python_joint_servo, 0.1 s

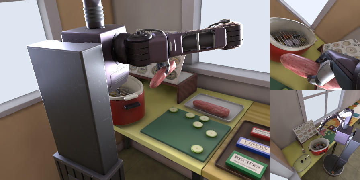R joints 95 53 -104 119 93 -43 -9, 426 -76 234, 0 0 -100, 30 95 0, 20, tips 13 17 104, 12 62 105, 6 37 53, -8 36 47, -18 35 43. Torso joints 800. Base. Camera -515 -519 628, 75 50 -43, 52 -85 -8
arm.servo_j([1.653, 0.928, -1.815, 2.083, 1.617, -0.753, -0.157])
arm.gripper.move(0.020)
arm.move_thumb(0.013, 0.017, 0.104)
arm.move_index(0.012, 0.062, 0.105)
arm.move_middle(0.006, 0.037, 0.053)
arm.move_ring(-0.008, 0.036, 0.047)
arm.move_little(-0.018, 0.035, 0.043)
torso.move(0.800)
base.move(0.000, 0.000, 0.000)

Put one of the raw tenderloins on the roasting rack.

arm.servo_j([1.665, 0.792, -1.781, 2.095, 1.751, -0.794, -0.328])
arm.gripper.move(0.005)
arm.move_thumb(0.013, 0.025, 0.103)
arm.move_index(0.013, 0.052, 0.103)
torso.move(0.802)
